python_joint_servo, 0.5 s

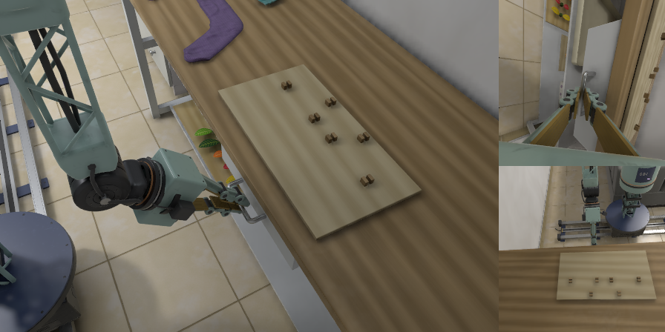R joints 44 59 124 -42 -46 87, 695 -419 37, 70 0 -72, 72 0 70, 11. Torso joints 154. Base. Camera 496 -850 755, 30 55 -78, 88 -47 0
arm.servo_j([0.773, 1.028, 2.166, -0.739, -0.808, 1.523])
arm.gripper.move(0.011)
torso.move(0.154)
base.move(0.000, 0.000, 0.000)

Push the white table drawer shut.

arm.servo_j([0.776, 1.032, 2.166, -0.733, -0.824, 1.523])
arm.gripper.move(0.028)
base.move(0.000, 0.000, 0.001)
